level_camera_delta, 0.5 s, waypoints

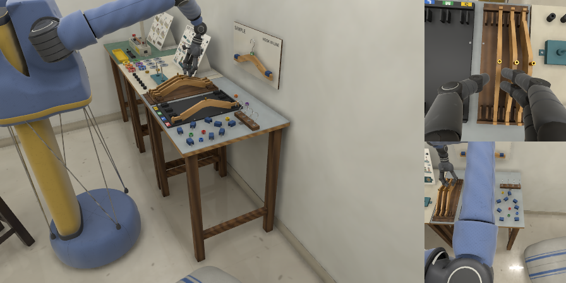R -167 700 1875, -31 94 -15, -43 1 90, 22, tips 0 -23 177, 15 22 178, -15 22 178. Base. Camera 1651, -2 54 84, 100 4 0

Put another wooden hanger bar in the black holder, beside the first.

R496503509500500500501t500500500i500500500m500500500 B500500500
